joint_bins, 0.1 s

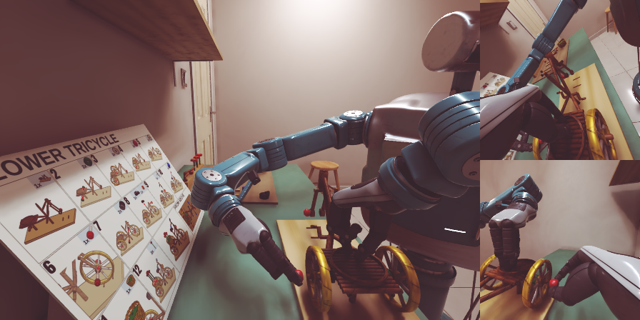R joints 91 35 -72 52 144 -65 -39, 658 -136 863, -30 68 -66, 69 64 34, 4, tips 15 33 124, 16 60 125, 7 44 63. L joints 102 -1 -64 52 100 -85 -55, 578 -76 891, 0 -1 -100, 29 96 -1, 0, tips 15 -37 124, 16 -56 125, 6 -44 74. Torso joints 137. Base. Camera 923 10 1121, -69 -67 -25, -69 72 -1

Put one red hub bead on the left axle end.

127 128 131 129 125 128 130 0 128 128 128 128 128 128 128 128 128 128 128 128 128 128 128 128 2 128 128 128 128 128 128 128 128 128 128 128 128 128
